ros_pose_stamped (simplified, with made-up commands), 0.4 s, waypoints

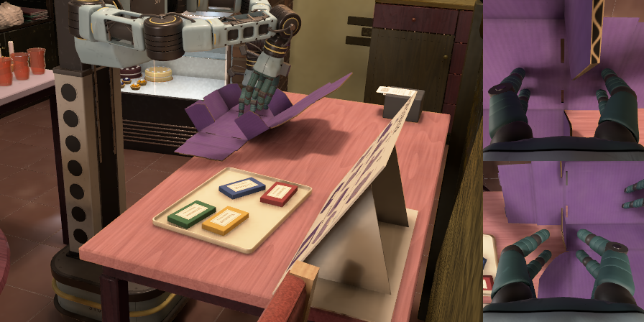R 504 -111 905, -27 0 -96, 0 100 0, 39, tips 19 -28 131, 19 28 131, -19 28 131, -19 -28 131. L 411 119 795, 0 0 -100, 0 100 0, 110, tips 19 63 131, 19 -63 131, -19 -63 131, -19 63 131. Base. Camera 1004 -1540 1366, -33 86 -39, 93 37 3
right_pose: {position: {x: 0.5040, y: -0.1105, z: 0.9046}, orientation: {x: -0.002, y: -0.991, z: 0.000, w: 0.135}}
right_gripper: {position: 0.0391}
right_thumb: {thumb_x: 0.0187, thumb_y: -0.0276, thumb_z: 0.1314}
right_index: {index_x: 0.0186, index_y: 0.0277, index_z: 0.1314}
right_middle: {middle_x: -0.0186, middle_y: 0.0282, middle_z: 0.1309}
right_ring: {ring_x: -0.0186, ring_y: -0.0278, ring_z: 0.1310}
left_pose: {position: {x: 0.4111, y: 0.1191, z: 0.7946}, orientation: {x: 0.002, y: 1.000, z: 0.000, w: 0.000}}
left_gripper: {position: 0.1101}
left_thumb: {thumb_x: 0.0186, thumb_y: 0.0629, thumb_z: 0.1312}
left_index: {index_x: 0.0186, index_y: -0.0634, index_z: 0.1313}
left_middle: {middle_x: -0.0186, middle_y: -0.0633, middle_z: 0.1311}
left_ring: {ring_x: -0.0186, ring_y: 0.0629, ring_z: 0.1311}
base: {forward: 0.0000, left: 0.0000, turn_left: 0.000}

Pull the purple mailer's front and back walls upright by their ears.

right_pose: {position: {x: 0.4970, y: -0.1061, z: 0.8695}, orientation: {x: -0.002, y: -0.987, z: 0.001, w: 0.159}}
right_gripper: {position: 0.0151}
right_thumb: {thumb_x: 0.0187, thumb_y: -0.0156, thumb_z: 0.1314}
right_index: {index_x: 0.0186, index_y: 0.0157, index_z: 0.1313}
right_middle: {middle_x: -0.0186, middle_y: 0.0158, middle_z: 0.1310}
right_ring: {ring_x: -0.0186, ring_y: -0.0153, ring_z: 0.1310}
left_pose: {position: {x: 0.4119, y: 0.1194, z: 0.7828}, orientation: {x: 0.002, y: 1.000, z: 0.001, w: 0.000}}
left_gripper: {position: 0.0951}
left_thumb: {thumb_x: 0.0177, thumb_y: 0.0582, thumb_z: 0.1331}
left_index: {index_x: 0.0186, index_y: -0.0625, index_z: 0.1320}
left_middle: {middle_x: -0.0186, middle_y: -0.0586, middle_z: 0.1321}
left_ring: {ring_x: -0.0186, ring_y: 0.0565, ring_z: 0.1331}
base: {forward: 0.0002, left: 0.0000, turn_left: 0.000}
